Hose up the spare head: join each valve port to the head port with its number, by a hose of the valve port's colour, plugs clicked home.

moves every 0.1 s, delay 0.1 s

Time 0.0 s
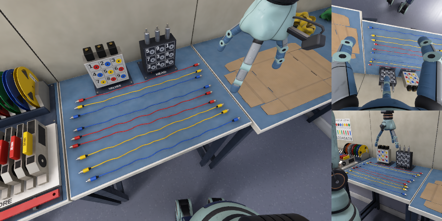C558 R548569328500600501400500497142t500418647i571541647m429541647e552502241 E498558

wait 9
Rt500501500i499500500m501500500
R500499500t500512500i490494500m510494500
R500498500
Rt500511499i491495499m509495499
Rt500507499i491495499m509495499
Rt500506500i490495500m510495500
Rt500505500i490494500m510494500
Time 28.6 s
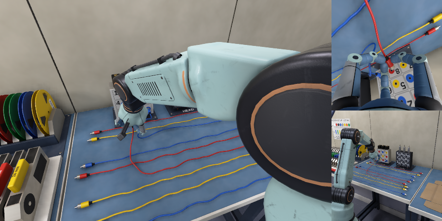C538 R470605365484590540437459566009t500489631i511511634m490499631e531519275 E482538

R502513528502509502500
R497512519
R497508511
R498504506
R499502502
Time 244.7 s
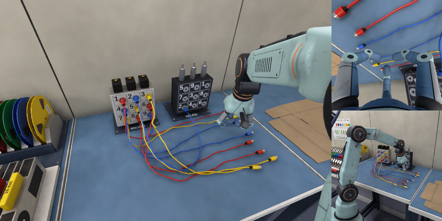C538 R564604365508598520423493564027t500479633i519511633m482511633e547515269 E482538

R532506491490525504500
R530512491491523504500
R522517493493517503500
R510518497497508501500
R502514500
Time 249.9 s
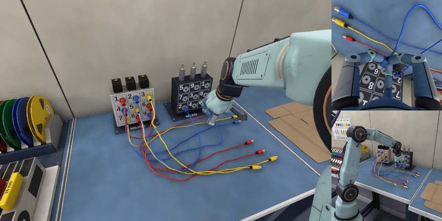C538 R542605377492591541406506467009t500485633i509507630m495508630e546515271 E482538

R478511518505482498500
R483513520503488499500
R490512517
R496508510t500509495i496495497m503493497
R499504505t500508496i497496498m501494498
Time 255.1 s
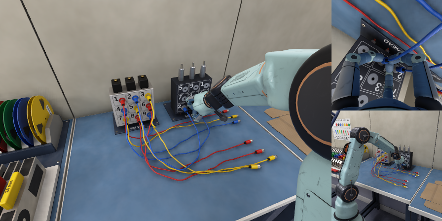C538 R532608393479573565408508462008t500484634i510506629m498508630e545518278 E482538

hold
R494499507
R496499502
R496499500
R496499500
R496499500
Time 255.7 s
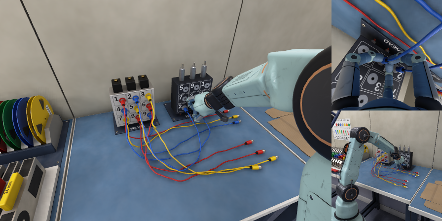C538 R532608391479573565408508462008t500484635i509506630m498508630e545517275 E482538

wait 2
Rt500515490i486491489m511490488
Rt500500499i499500500m501500500
Rt500498500i501501500m498501500
R497499500t500496499i503502500m496502500
Rt500493498i509505500m488505500
Rt500495497i511506501m488503501
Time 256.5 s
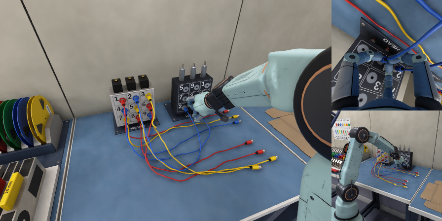C538 R532607391479573565408508461014t500479635i511507630m495509631e545517275 E482538

R499500500i506503502m489502501
Rt500502499i502501502m491501503
Rm491501504
Rt500503500m490501504
R500499501m489501504
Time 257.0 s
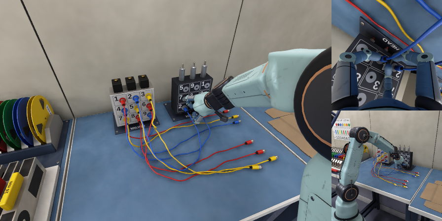C538 R532607391478573565409508460025t500477633i519511632m488511630e545517275 E482538

R500498500m488500504
R501495495498501499500m488500504
R504490488496501499500m488499504
R509488481493504499500
R516490474489510500500m501500500
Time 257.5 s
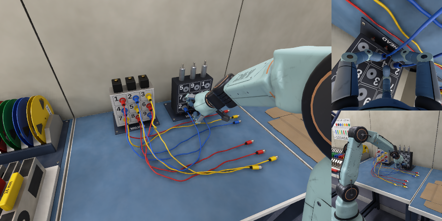C538 R533605388479574564408508460030t500479633i518511632m477511634e545516272 E482538

R520494473488517502500m506500498
R522500477488523503500
R523503480488525504500m505500498
R524504481488526504500
R523504481489525504500
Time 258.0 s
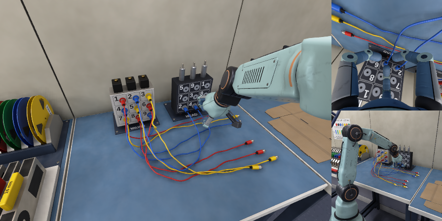C538 R543603375494585552400498491028t500479633i518511632m480511633e546513263 E482538

R522504481489525504500
R522504481488526505500
R522504481488525505500
R522504481489525504500
R523504481489525504500
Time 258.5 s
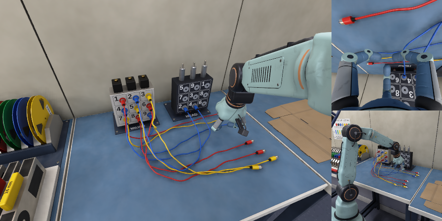C538 R556605363505594532408492539027t500479633i518511632m482511632e546513263 E482538

R523505481489525504500
R523505482489525505500
R521508483489523504500
R519514484490521504500
R514518488493516503500
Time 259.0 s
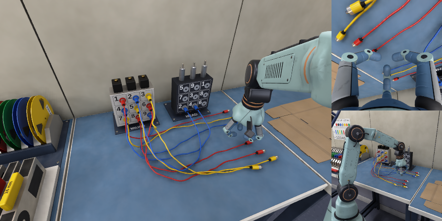C538 R570609351506600507441498580027t500479633i518511632m482511632e548514269 E482538

R507518495497507501500
R502513499
R500506500
hold
hold
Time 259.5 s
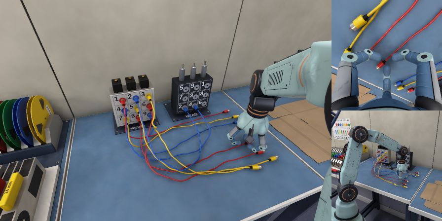C538 R572616349505600502449501586027t500479633i518511632m482511632e549515272 E482538

hold
hold
R504505508500501500500
R508509515
R510511513500501500500
R510509507
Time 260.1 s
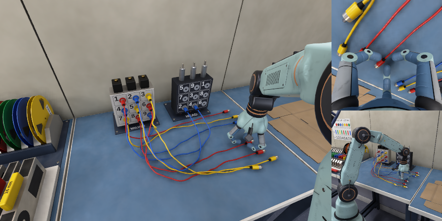C538 R575618353505600502450501587027t500479633i518511632m482511632e550517275 E482538

R509507503
R507505503
R504503502
Ri500500501
hold
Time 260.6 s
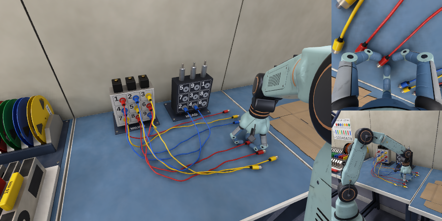C538 R578621355505600502450500587027t500479633i519511632m482511632e552519279 E482538

hold
Rt500505500i496498501m504497500
hold
Rm504497500
Rt500504500i496498500m504497500
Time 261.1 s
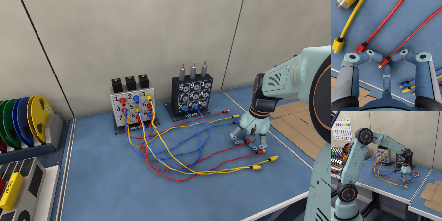C538 R578621355505600502450500587021t500483633i517510632m484509633e552519279 E482538

Rt500499500i496498500m500499500
Ri498499501m499500500
Rt500508495i490494493m511494492
Rt500517488i480489483m521488482
Rt500523482i474485473m528484472
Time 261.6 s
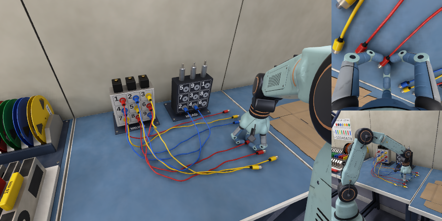C538 R578621355505600502450500587014t500484632i512507631m488508631e552519279 E482538

R500500500i478486478m523484476
Rt500518487i482487483m517485482
Rt500515492i486489489m511487489
Rt500515491i485489488m512487488
Rt500516490
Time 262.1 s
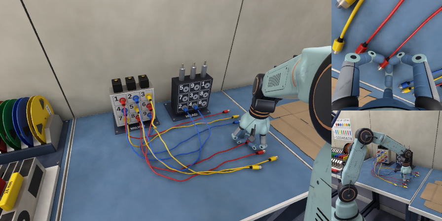C538 R578621355505600502450500587008t500486631i509507629m496509629e552519279 E482538

Rt500517489i484489486m513486486
R500494500t500514492i487490490m510488490
R499483501500499500500t500512494i490492493m507490493
R496476503501494499500t500510495i492493495m505491495
R490476508504484498500t500510495i493494496m504491496
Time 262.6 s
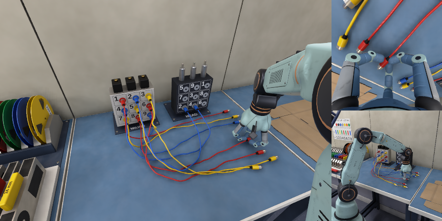C538 R578615355505600503447500585008t500485633i509508630m496509630e551518277 E482538

R484480513506477497500t500509495i494494496m503492496
R482484515507474496500
R482489515507473496500t500510494m504492495
R483491515507472497500i493494495
R483492516507472497500
